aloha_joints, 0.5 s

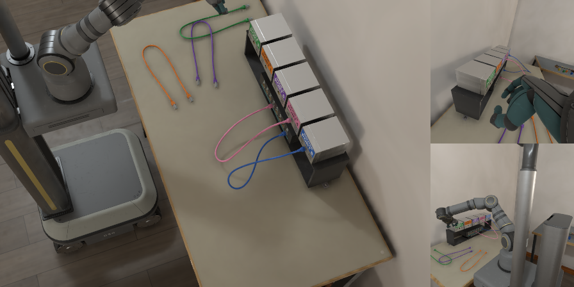R joints 21 45 61 88 94 -89 -20, 579 41 1019, 53 -6 -85, -10 -100 1, 11, tips 14 23 91, 14 56 92, 6 36 62. Torso joints 548. Base. Camera 134 -1012 2351, 17 42 -89, 94 -34 2
[0.372, 0.779, 1.064, 1.533, 1.646, -1.561, -0.347, 0.13, 0.014, 0.023, 0.091, 0.014, 0.056, 0.092, 0.006, 0.036, 0.062, 0.548, 0.000, 0.000, 0.000]

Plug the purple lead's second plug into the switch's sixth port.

[0.331, 0.859, 0.995, 1.458, 1.733, -1.625, -0.224, 0.13, 0.014, 0.023, 0.091, 0.014, 0.056, 0.092, 0.006, 0.036, 0.063, 0.548, 0.000, 0.000, 0.000]
